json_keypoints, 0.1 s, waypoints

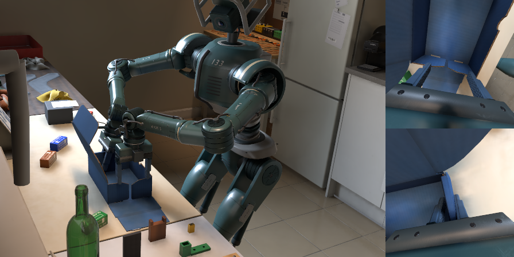R 473 -109 788, 29 1 -96, -2 -100 -2, 22. L 447 117 848, 0 -1 -100, -100 2 0, 87. Base. Camera 989 1398 1602, -47 -80 -38, -87 48 6
{"right": {"points": [438.0, -109.5, 903.4, 473.1, -87.4, 788.8, 472.0, -129.8, 788.1]}, "left": {"points": [447.3, 118.3, 967.6, 393.7, 118.0, 847.6, 500.7, 115.7, 847.6]}, "base": [0.0, 0.0, 0.000]}

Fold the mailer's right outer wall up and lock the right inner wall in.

{"right": {"points": [442.5, -113.4, 906.6, 476.9, -99.7, 791.5, 476.2, -129.4, 791.6]}, "left": {"points": [448.7, 119.2, 951.6, 393.2, 119.6, 832.3, 500.9, 117.7, 830.8]}, "base": [0.3, 0.1, 0.000]}
